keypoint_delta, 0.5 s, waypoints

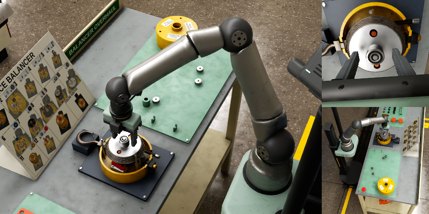R -132 1174 932, 0 100 0, 89 0 -46, 60. Camera 2236, -1 74 67, 100 1 0

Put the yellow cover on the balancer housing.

R504483518498501502507499500
